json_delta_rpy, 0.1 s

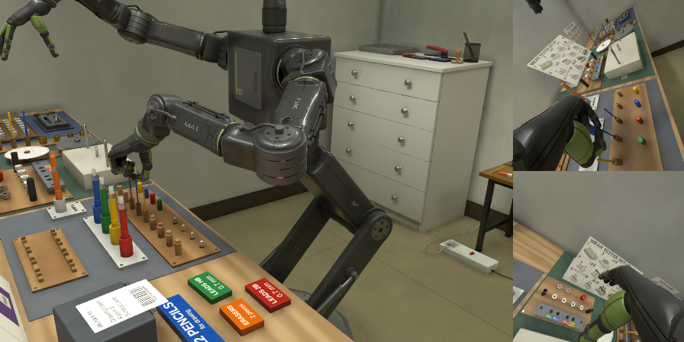R 606 -232 356, 0 0 -100, 100 0 0, 96, tips 15 -12 123, 21 106 124, 4 106 125, -13 107 122, -28 104 102. L 436 81 88, 4 -6 -100, -62 78 -7, 0, tips 17 -36 106, 19 -51 108, 6 -43 71, -10 -40 63, -21 -39 57. Base. Camera 629 1128 505, -41 -84 -36, -90 44 0

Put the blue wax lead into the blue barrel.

{"left": {"position": {"x": 0.0, "y": 0.4, "z": 6.2}}}
